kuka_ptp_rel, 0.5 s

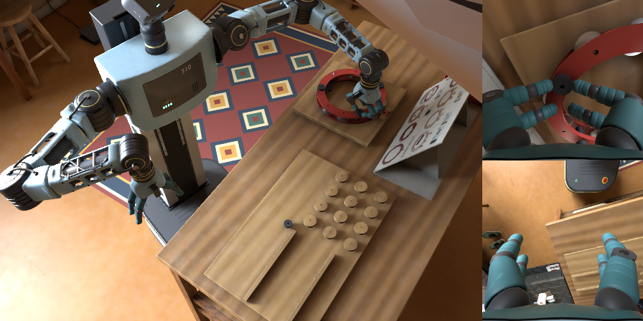R joints 89 72 -69 133 103 -104 -28, 355 -240 214, 0 0 -100, 0 100 0, 112, tips 19 -66 131, 19 66 131, -19 66 131, -19 -66 131. L joints 22 87 -31 91 87 -80 2, 419 519 53, 1 -1 -100, -100 2 -1, 21, tips 19 18 109, 19 -19 109, -19 -15 107, -19 15 107. Torso joints 639. Base. Camera 1030 -386 1248, -49 32 -81, 62 78 -7

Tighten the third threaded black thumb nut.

R: PTP_REL {A1 0.08, A2 0.03, A3 0.08, A4 0.10, A5 0.12, A6 -0.06, A7 0.09}
L: PTP_REL {A1 7.49, A2 -4.21, A3 -4.58, A4 -1.01, A5 -2.88, A6 -3.86, A7 -62.23}
L: GRIP(6.0)
L: SET_index({index_x 0.0, index_y -1.6, index_z 1.8})
L: SET_middle({middle_x 0.0, middle_y -1.5, middle_z 1.4})
L: SET_ring({ring_x 0.0, ring_y 1.1, ring_z 1.1})
